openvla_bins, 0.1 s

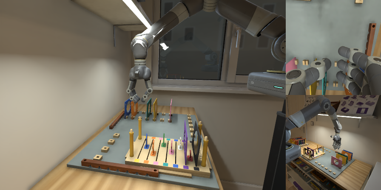R -14 17 846, 0 98 21, -98 -5 20, 12, tips 0 -17 176, 30 18 178, 0 18 178, -30 18 178. Base. Camera 361, 1 -98 -21

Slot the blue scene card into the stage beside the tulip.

119 124 144 128 128 128 20 128 128 128 128 128 128 128 128 128 128 128 128 128 128 128
